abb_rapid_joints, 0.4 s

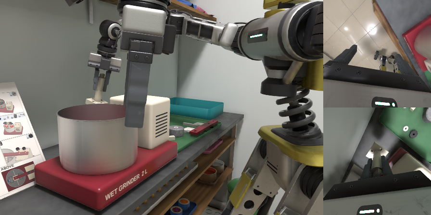R joints 110 37 -117 80 -85 73 117, 571 -260 233, 22 -12 -97, -96 -23 -19, 24. L joints 96 69 -82 108 -88 98 45, 421 331 280, 10 1 -100, 10 -100 0, 110. Torso joints 416. Base. Camera 404 670 348, -7 -98 -20, -100 6 3
T_ROB_R: MoveAbsJ [109.8,37.5,-117.3,79.5,-85.3,73.0,117.4], vmax, fine, tool0;
T_ROB_R: g_MoveTo 24.3;
T_ROB_L: MoveAbsJ [96.0,69.2,-82.2,108.4,-87.8,98.2,44.9], vmax, fine, tool0;
T_ROB_L: g_MoveTo 110.0;
Set_torso [416.1];
Set_base [0.0,0.0,0.0];

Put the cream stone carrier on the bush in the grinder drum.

T_ROB_R: MoveAbsJ [115.4,23.5,-114.7,81.1,-86.6,81.0,131.9], vmax, fine, tool0;
T_ROB_R: g_MoveTo 14.3;
